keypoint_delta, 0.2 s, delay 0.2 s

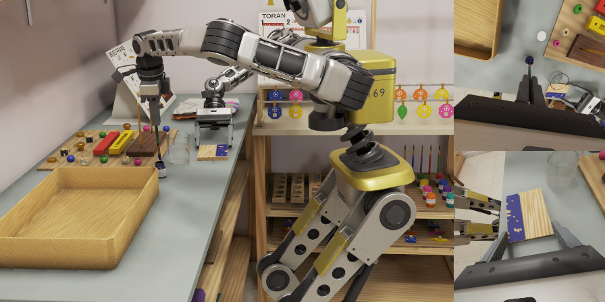R -62 574 1851, -3 67 -74, -100 0 3, 89. L -203 421 1591, 1 98 18, 3 -18 98, 5. Base. Camera 591, -1 31 95, 100 4 0

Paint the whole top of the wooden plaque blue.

R500500500490500500510500500 L527472517501492521501494533 B500500500
